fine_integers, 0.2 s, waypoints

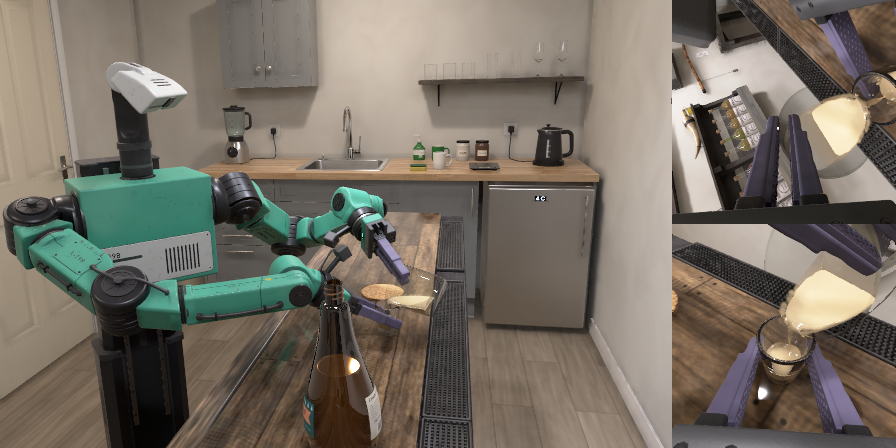R 390 370 1001, 23 84 -50, 96 -27 0, 45. L 432 369 1102, 90 -11 -43, -40 24 -89, 8. Camera 1228 -300 1470, -81 53 -25, 55 83 -3
39037,37024,100052,-18237,-13871,-10542,4472,43232,36891,110192,-12672,17371,-9298,848

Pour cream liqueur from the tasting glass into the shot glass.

39013,37017,100038,-18234,-13874,-10547,3876,43206,36864,110285,-12581,17326,-9281,39
